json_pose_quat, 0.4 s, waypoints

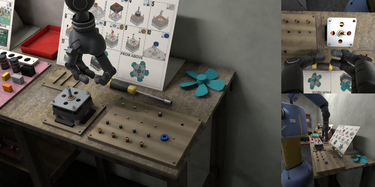R 680 40 84, -1 0 -100, -82 58 1, 12, tips 0 -18 159, 15 16 160, -15 17 160. Camera 787 -917 766, 2 79 -62, 99 -9 -7
{"arm": {"position": [0.680, 0.040, 0.084], "rotation": [0.007, 0.459, -0.888, -0.001], "gripper": 0.012, "thumb": [0.000, -0.018, 0.159], "index": [0.015, 0.016, 0.160], "middle": [-0.015, 0.017, 0.160]}}

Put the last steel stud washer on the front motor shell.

{"arm": {"position": [0.742, 0.012, 0.071], "rotation": [0.004, 0.648, -0.761, 0.002], "index": [0.015, 0.017, 0.160], "middle": [-0.015, 0.016, 0.160]}}
